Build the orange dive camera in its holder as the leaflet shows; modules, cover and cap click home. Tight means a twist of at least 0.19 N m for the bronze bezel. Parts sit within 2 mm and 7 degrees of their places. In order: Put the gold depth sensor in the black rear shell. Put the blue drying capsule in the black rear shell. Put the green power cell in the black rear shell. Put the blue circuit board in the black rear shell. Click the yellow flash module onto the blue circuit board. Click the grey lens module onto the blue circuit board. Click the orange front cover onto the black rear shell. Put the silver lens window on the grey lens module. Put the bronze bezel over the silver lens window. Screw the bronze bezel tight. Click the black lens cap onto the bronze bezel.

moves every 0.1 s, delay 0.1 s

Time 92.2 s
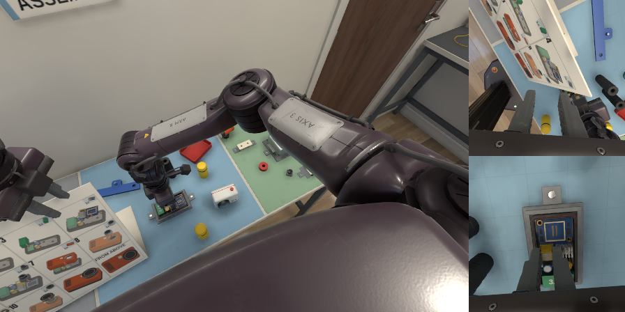C557 R448674317500600500548500412013e512569324 L415605288500600500503500600028e386515223

hold
R502502499
R502499500500500500510
R502499500500500500509
hold
hold
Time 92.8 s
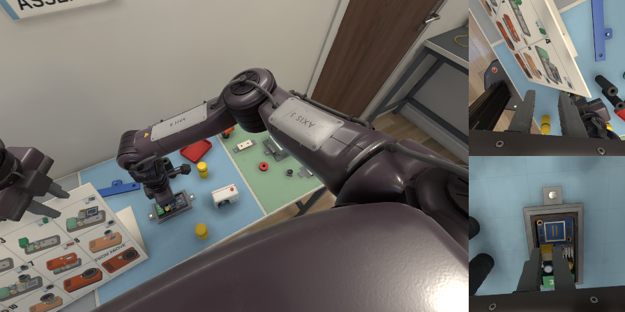C557 R449673317501600501548500412013e513568324 L415605288500600500503500600028e387515222

hold
hold
R501497499
R503488500
R508477501500501500500
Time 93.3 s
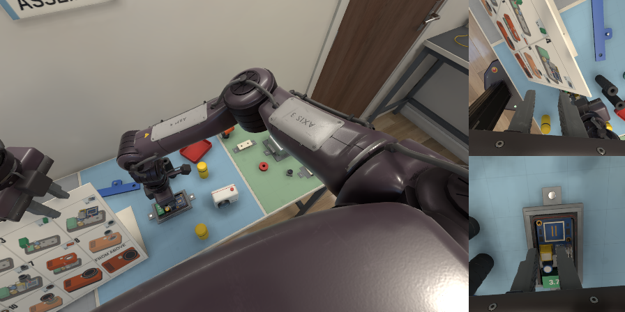C557 R449672317501600501548500412022e514567324 L415605288500600500503500600028e386515222

R523469505500504500500
R538466508500506500511
R551471513500509500500e548481522
R560480515500510500500e556485519
R564488516499511500500e561490514
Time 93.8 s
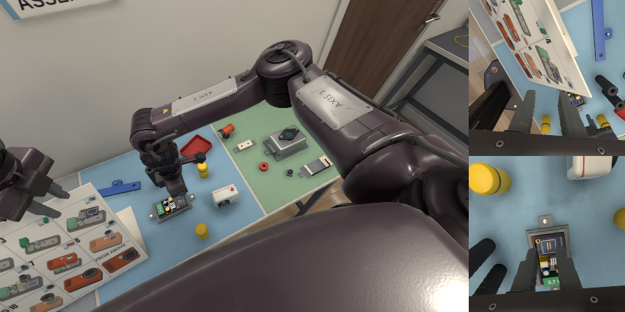C557 R470656322500600501537501407026e536558335 L415606288500600500503500600028e386515222

R564492516499512500500e562494507
R564496516500512500500e563496501
R565501516500512500500e561496495
R565504516500513499500
R564504517500513500500
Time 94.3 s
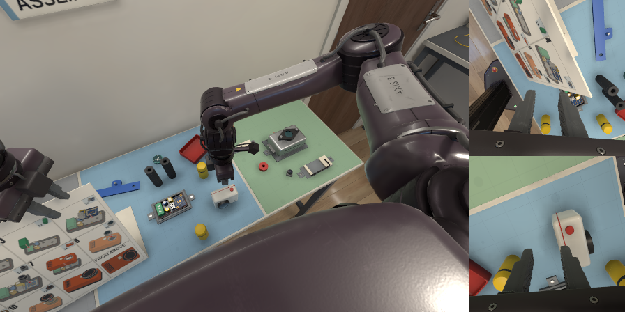C557 R501655331500600501516501401033e572555335 L415606288500600500503500600028e386515222

R564506517500513500500
R564508516500513500500
R563512516500513500500
R560516517500513500500e537498474
R554518516500512499500
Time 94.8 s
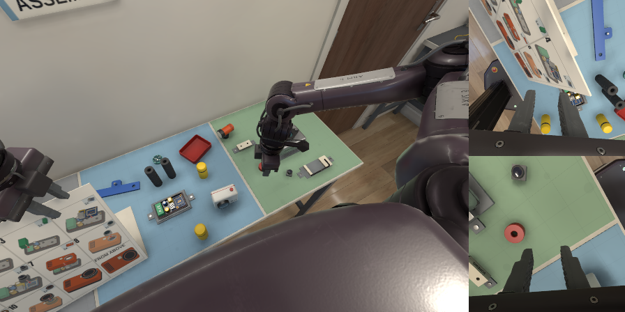C557 R535660341500600500491500400033e600555320 L414605288500600500503500600028e385515222

R546519515500511499500
R534516510500509500500
R522511506501506500500
R511505502
R503501500
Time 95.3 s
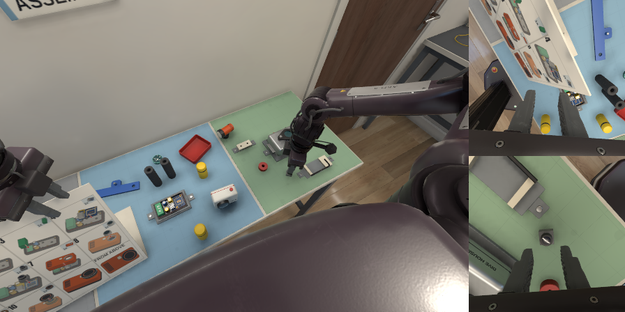C557 R555669347500600500475500403033e606556314 L414605288500600500503500600028e385515222

R499499499500500500500
hold
R499500499
R499505498
R499511497
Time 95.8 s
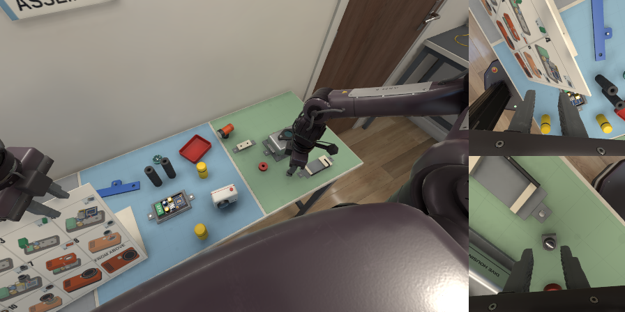C557 R555669347500600500475500403033e606556315 L414605288500600500503500600028e386515222

R499515497500499500500
R498516498
R499513498
R500508498
R500504498
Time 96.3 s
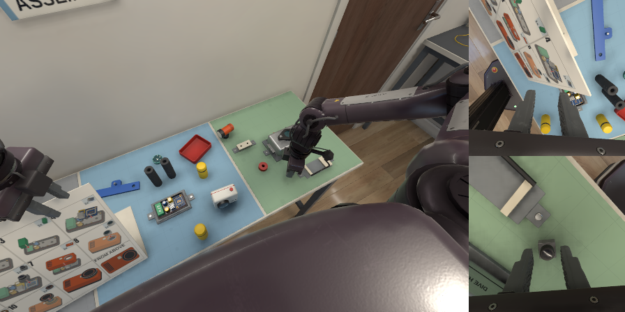C557 R555677347500600500476500403033e603559317 L414605288500600500503500600028e386515222

hold
R500499499
R499499499500500500479
hold
R500499499
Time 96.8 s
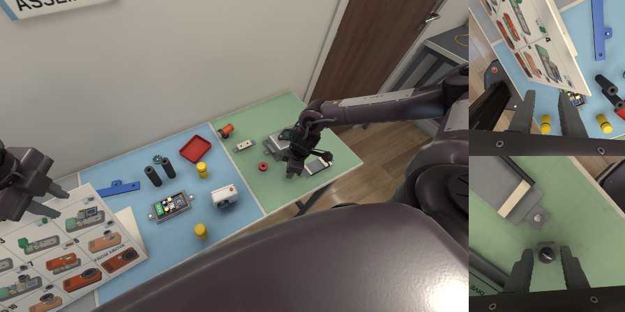C557 R554678347500600500476500403033e603559317 L414605288500600500503500600028e385515222

hold
hold
hold
hold
hold
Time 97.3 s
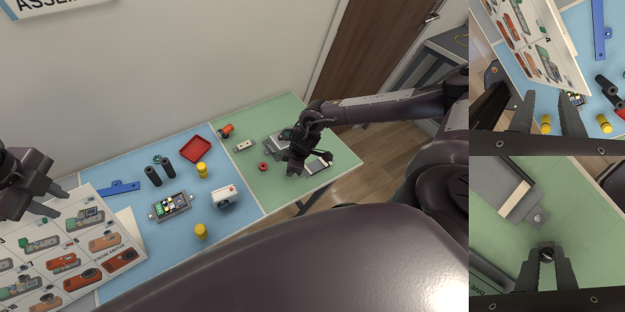C557 R554678346500600500476500403017e603559317 L414605288500600500503500600028e385515222

R500499499500500500494
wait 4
R499499499
R498499499
hold
hold
hold
R498488498500500500490
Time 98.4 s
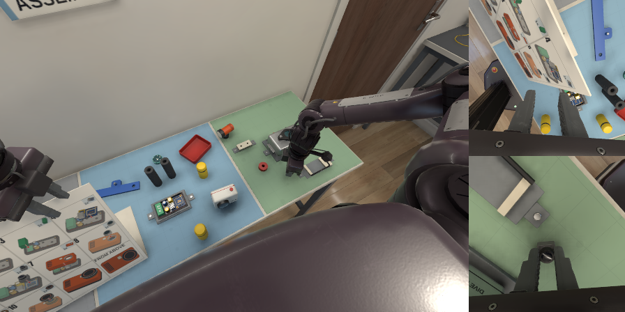C557 R554678347500600500476500403017e603559317 L414605288500600500503500600028e386515222

R494476496500499500500
R481466493500497500500
R468462489500495500500e493490508
R454466486500493500500e480490519
R445473483500491499500e468495527
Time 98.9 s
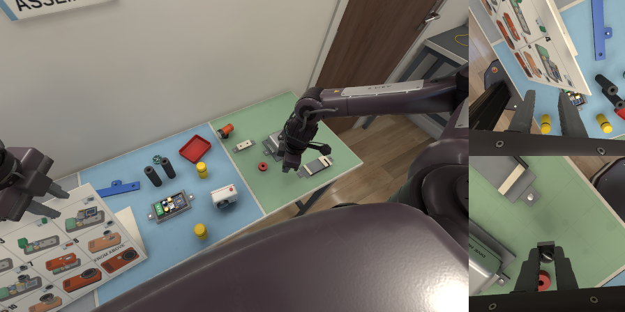C557 R544662343500600500481500402017e600554319 L414605288500600500503500600028e385515222

R441479481500490499500e459498530
R439482481500490500500
R438485481500489500500
R439488480500489500500
R439490480500489501500e439500518
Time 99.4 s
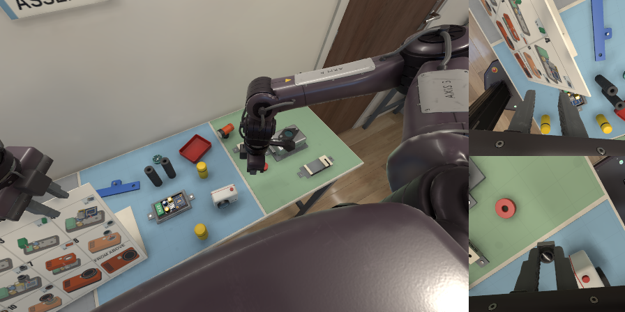C557 R511652333501600500501500400017e575554334 L415605288500600500503500600028e386515222

R439492480500488501500e438498513
R438496481500487501500
R438502481500487500500
R441512482500486500500
R446523483500485501500
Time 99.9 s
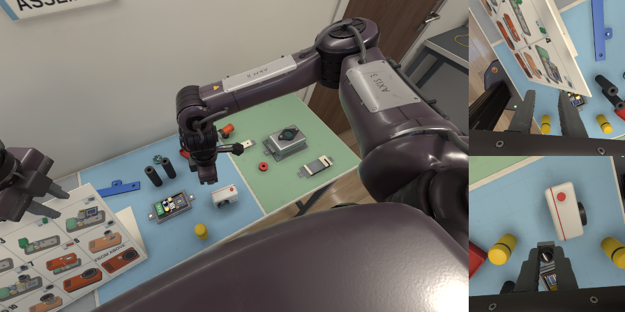C557 R477651323501600500525500403017e540556336 L415606288500600500503500600028e386515222

R454530485500486501500e447517485
R462533488500488501500e455516483
R475527492500491501500
R486519496501494501500
R494510499501497501500
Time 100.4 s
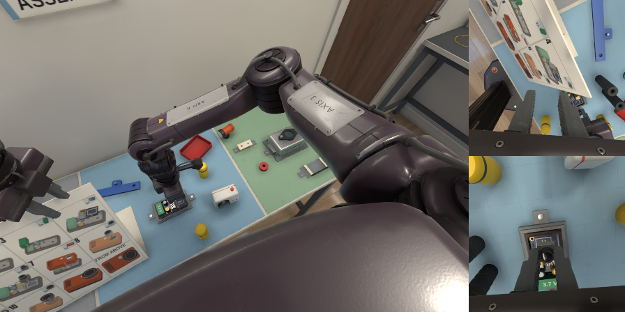C557 R456667316500600500546500411017e520564329 L415605288500600500503500600028e387515222

hold
R502499500500500500500
hold
R502500500
R502504501
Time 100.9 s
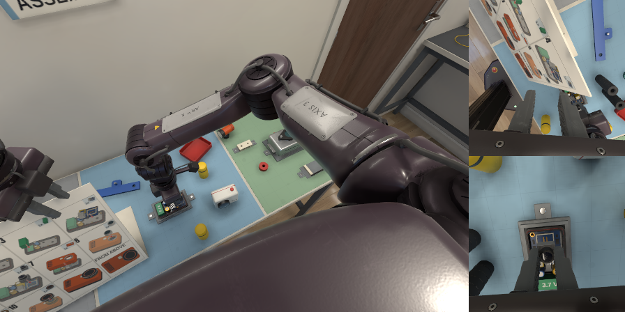C557 R455668316500600500547500412017e519565328 L415605288500600500503500600028e386515222

R503509502500499500500
R503509501
R502506500
hold
hold
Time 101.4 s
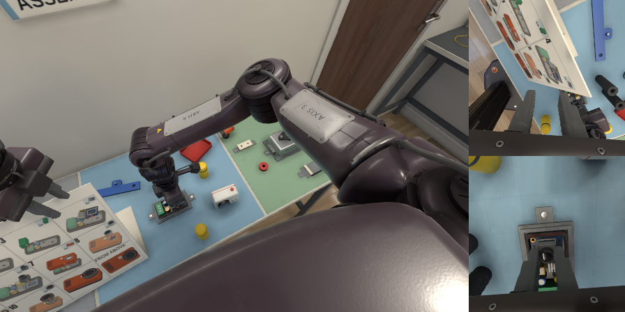C557 R455672317500600500548500412017e519567328 L415605288500600500503500600028e386515222

hold
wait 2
R503500500
hold
R502499500
hold
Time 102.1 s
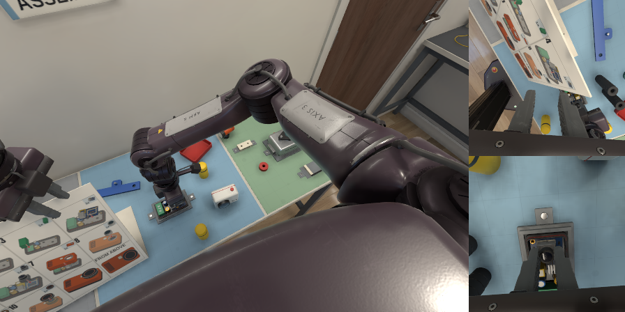C557 R456672317500600500548500412017e519567328 L415605288500600500503500600028e386515222

hold
R501500499
R500501499
R500502499
R501503499
R501503499
R501503499
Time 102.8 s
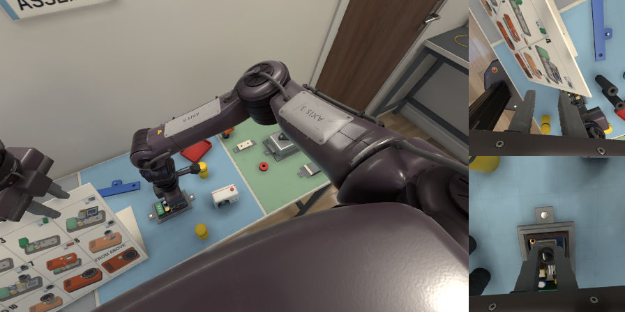C557 R455674317500600500548500412017e519568327 L415605288500600500503500600028e386515222

hold
R502501500
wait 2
R502503500
R502505500
R502507500
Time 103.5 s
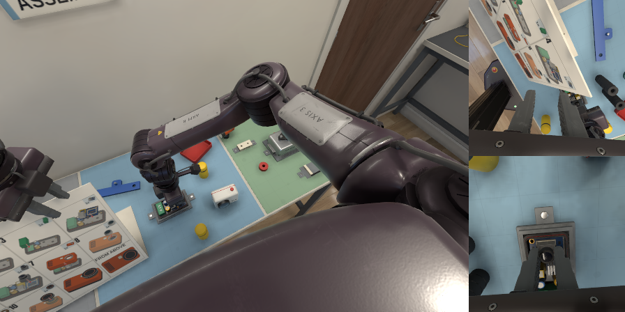C557 R455674317500600500548500412017e518568327 L415605288500600500503500600028e386515222

R502509499
R502509499
hold
hold
R502504499
R502500500500500500510
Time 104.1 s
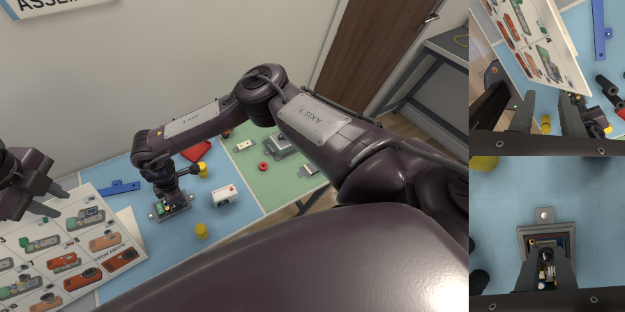C557 R455674317500600500548500412017e518568327 L414606288500600500503500600028e386515223

R502500500500500500509
hold
hold
hold
R501499499
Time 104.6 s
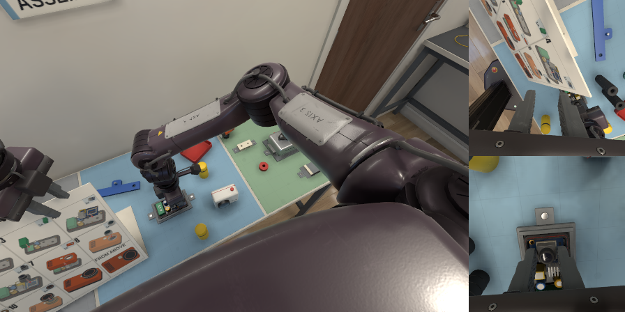C557 R455674317500600500548500412026e519568327 L415605288500600500503500600028e386515222

R501497499
R504487500
R510476502
R523467506500499500500
R537462509500498500500e536473518
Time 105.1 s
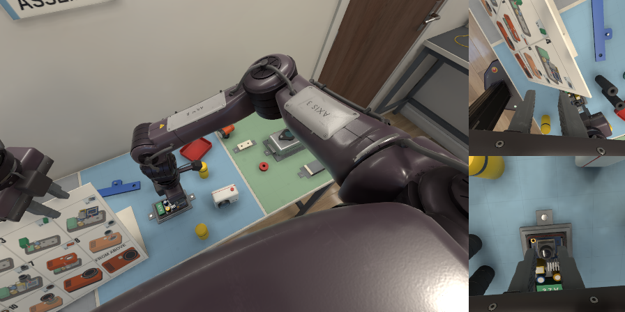C557 R460665319500600500548500412026e525563331 L415605288501600500503500600028e387515222

R549464512500498500500e548471518
R557469514500498500500
R561475515
R563479516
R565484516499502499500e565485496
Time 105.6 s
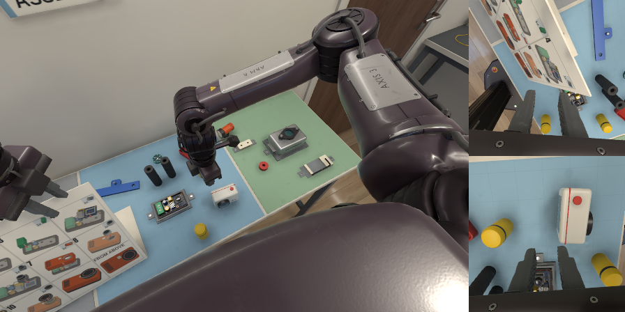C557 R489648327500600501550501414026e556550337 L415604288500600500503500600028e386514221

R565487516499504499500
R565490516500505500500
R565492515500506500500
R565493515500507500500
R565494515500507499500
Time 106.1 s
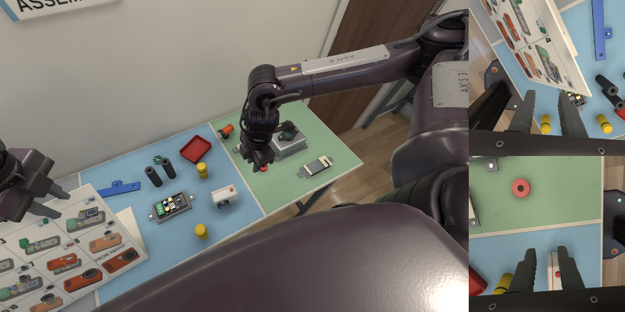C557 R525644336499600500542500409026e593548325 L414606288500600500503500600028e386515222

R561495514500507499500
R554496512500506500500
R540498509500505500500
R526498506500504499500
R512499502
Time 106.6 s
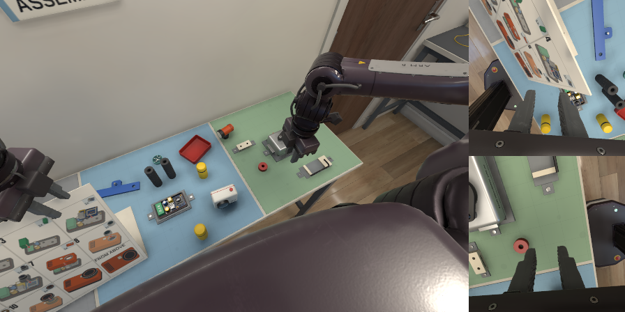C557 R550643343500600500532500405026e611551309 L414606288500600500503500600028e385515222

R503499500
hold
hold
hold
hold
R499499498
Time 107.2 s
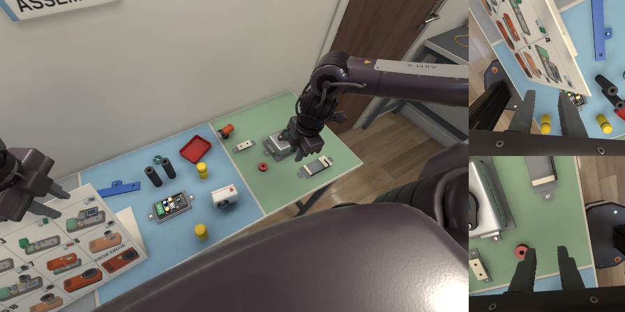C557 R551643343500600500532500405026e611551308 L414606288500600500503500600028e385515222

hold
hold
R499500499
hold
hold
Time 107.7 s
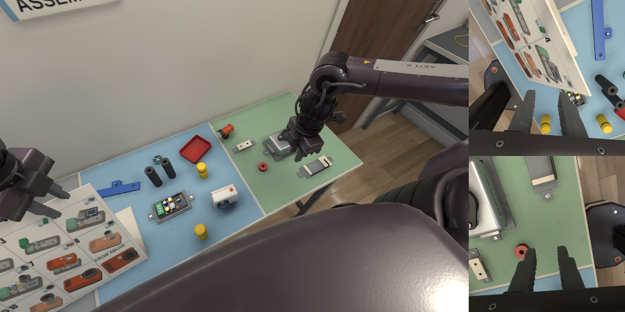C557 R550643343500600500532500405026e611551308 L414606288500600500503500600028e385515222

B500502500
B501508499
B503517498
B504526498
B505535498
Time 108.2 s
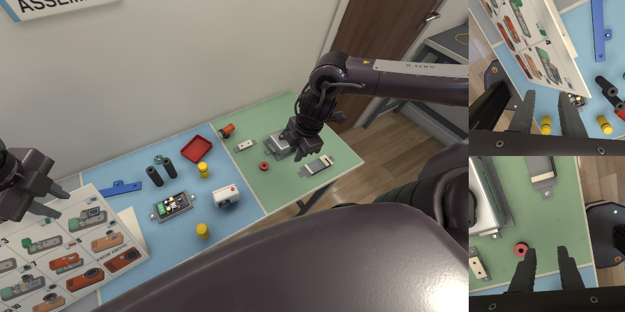C557 R549643342500600500532500405026e609551308 L413606287500600500503500600028e383515221

B506543498
B507549497
B508554496
B509558495
B509562495
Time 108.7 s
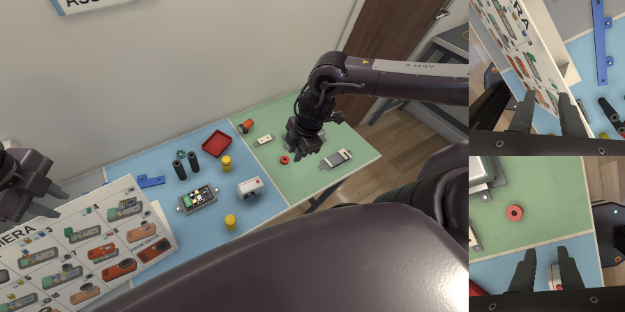C557 R550643343500600500532500405026e608551308 L414606288500600500503500600028e382515221

B509564496
B510564496
B510563496
B509562496
B509559496
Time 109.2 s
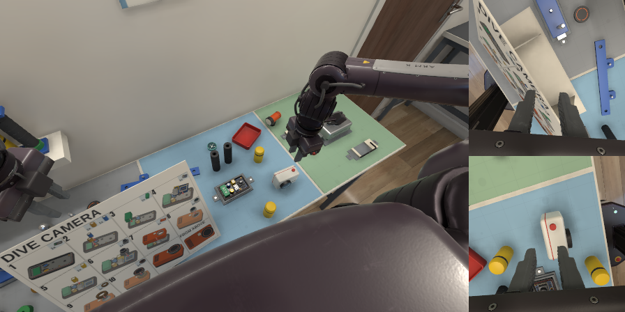C557 R551643343500600500532500405026e608551307 L414606288500600500503500600028e383515222

B508554496
B507549496
B506543497
B506536497
B504527498
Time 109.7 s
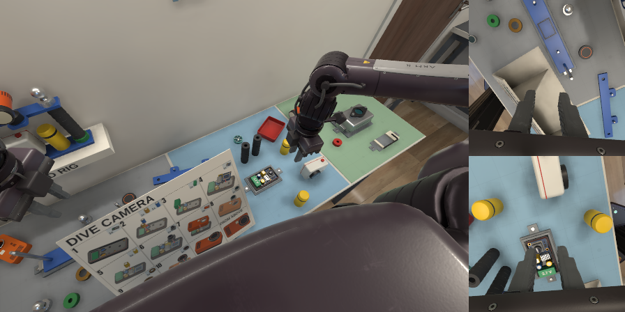C557 R551643343500600500532500405026e611551308 L415606288501600500503500600028e385515222

B503518499
B501510500
hold
hold
hold
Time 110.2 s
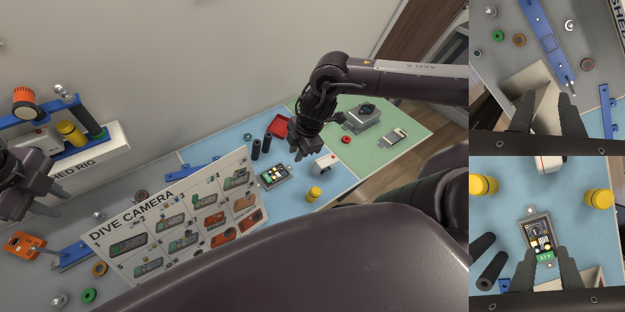C557 R551643343500600500532500405026e612551308 L415606288500600500503500600028e386515222

hold
hold
hold
hold
hold
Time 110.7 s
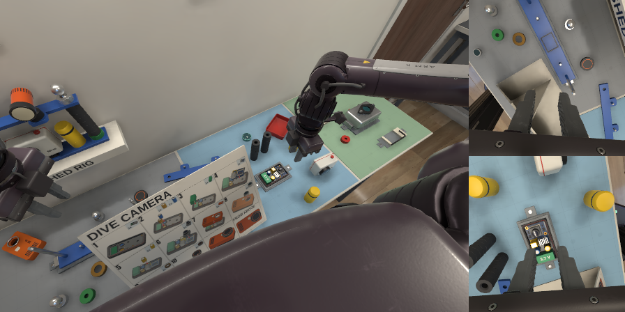C557 R551643343500600500532500405026e611551309 L414606288500600500503500600028e386515222

hold
L494509497500498499540
L486521494500497498540
L475532492500497497540e487526492
L465540489500499497540e483537487
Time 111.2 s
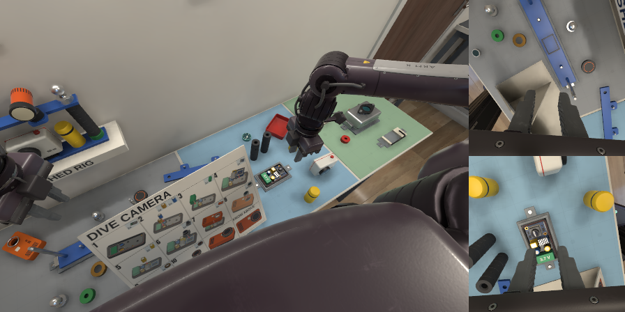C557 R550643343500600500532500405026e611551308 L410612287502600500500500600028e382521220

L457542485500503496540e484541481
L452540483500509496539e489536481
L448534482500516496500e493530483
L445528480500522496500e496522489
L443523479499527496500e497515497
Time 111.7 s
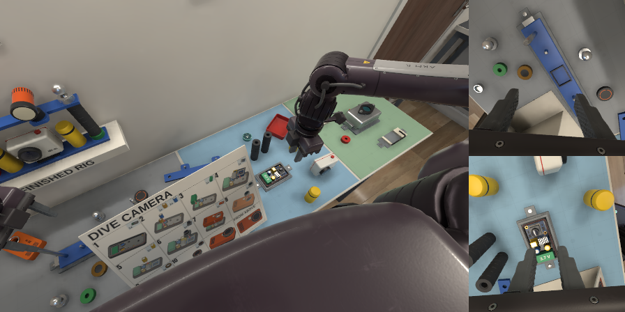C557 R551643343500600500532500405026e612551309 L385633279511599498517500599069e377539210

L443522478499532496500
L447527477498535496500
L452532476498536498500e499514521
L461540476499536499500e499523518
L470546478500534500500e499527515
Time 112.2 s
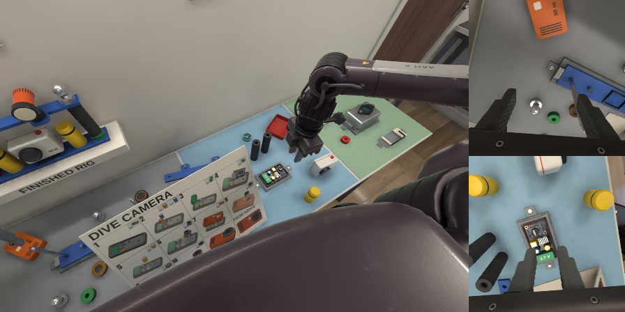C557 R551643343500600500532500405026e612551308 L356650266513598487571500571073e376547217

L473544495503522502500e502527519
L475537512505507504500e504528522
L482523523506492504500
L489511527506481504500
L494504524505477504500
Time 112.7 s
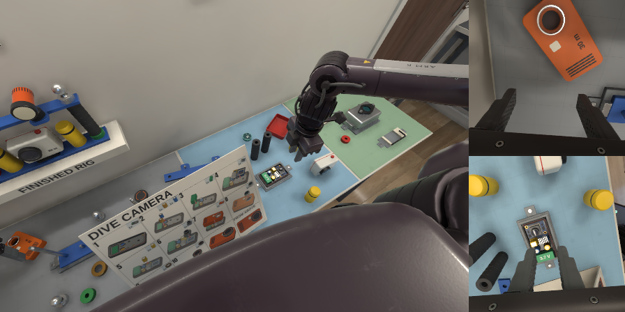C557 R551643343500600500532500405026e612551308 L342669270507599492578500562073e378559226

L496503517504478504500
L498503512503480504500
L498503511503481503500
L499503509502480503500
L499503509502480503500
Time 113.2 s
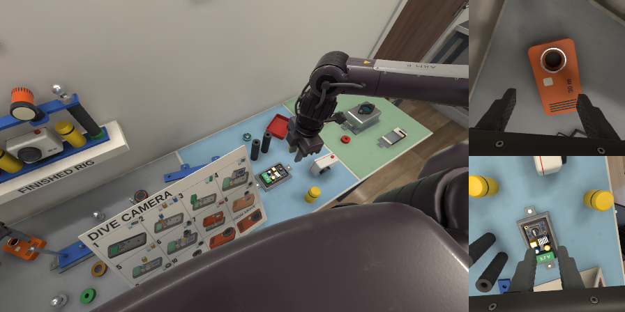C557 R551643343500600500532500405026e612551309 L340671277502600499552500586073e378563228

L500503507501483503500
L500502505501486502500
L500501501501492501500
hold
hold
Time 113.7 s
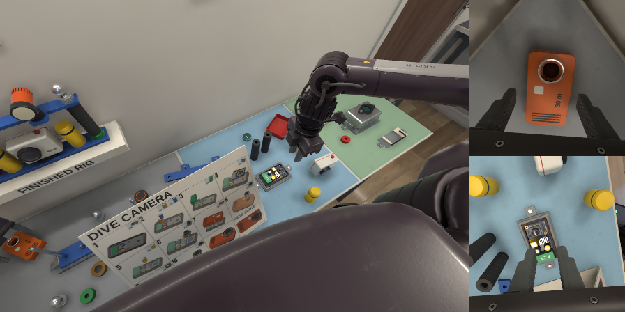C557 R551643343500600500532500405026e612551308 L339673280499600501529500596073e379565228

hold
L501506501499501500500
L500513502499501499500
L501515502
L501512500
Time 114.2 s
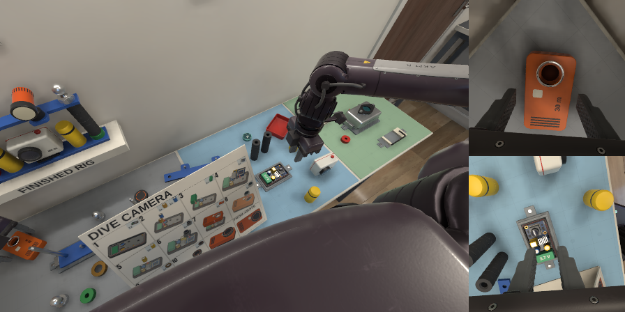C557 R551643343500600500532500405026e612551308 L339677281500600500530500596073e380568232

L501507499
L501501498
hold
L501498499500500500479
hold
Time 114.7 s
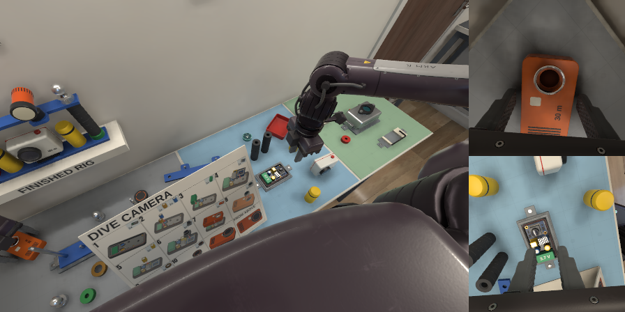C557 R551643343500600500532500405026e612551308 L339679281500600500530500596073e381569233

hold
hold
hold
hold
hold
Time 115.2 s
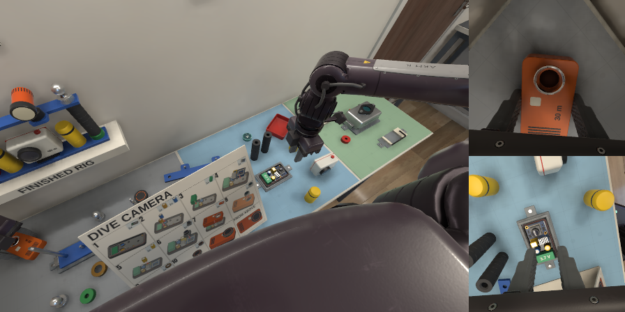C557 R551643343500600500532500405026e612551308 L339679281500600500530500595057e381569233

hold
L500488496501502501490
L499478492501505501500
L501473482500511499500
L507475471498517496500
L515481465495519492500
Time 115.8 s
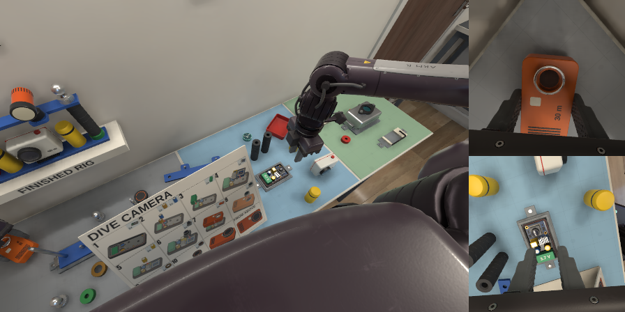C557 R551643342500600500532500405026e612551308 L339671275500600500541500591057e377561222

L523484465493518488500
L528472476492512488500
L529457487492506490500e498480499
L526448500494500493500e500476501
Re498500502 L523444508497495495500e500473502
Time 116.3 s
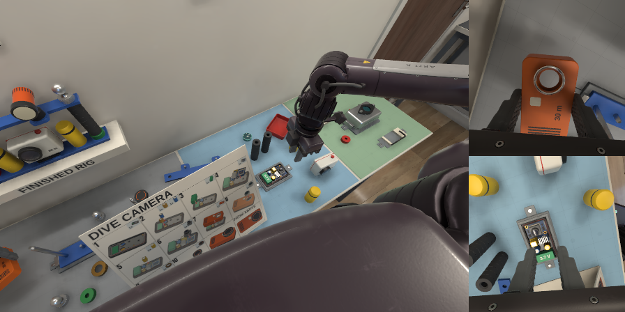C557 R551643343500600500532500405026e612551309 L353652264518597486561500580057e376552216

L523443512498492497500e501470500
L524443514499490499500e503464501
L528444515500488500500e505462498
L532446516500487501500e507463496
L535452515501487503500e507470494
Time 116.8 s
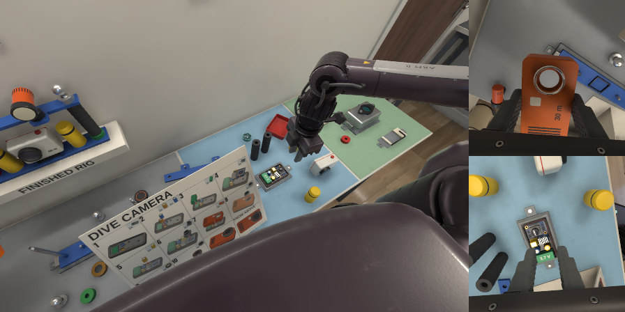C557 R551643343500600500532500405026e612551308 L365624271522597489546500589057e378534213

L537456514502487504500e507476492
L540460514502488505500e507480493
L544464514502489506500e507481498
L548470513502492507500e506483503
L550477513502495507500e506484509
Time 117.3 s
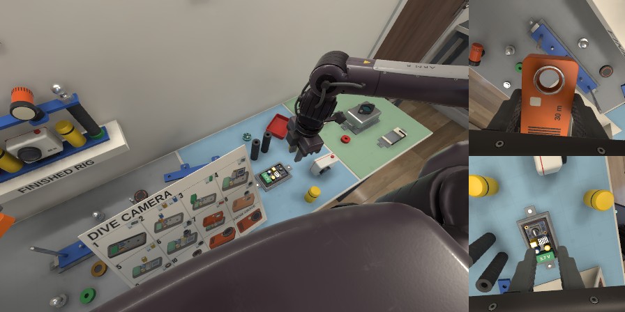C557 R551643343500600500532500405026e612551309 L390601280512599497524500597057e381523209

L550485511502499507500e507484515
L548491509502503507500e508483519
L538496506502505505500
L525500503502504503500
L511501501501502501500
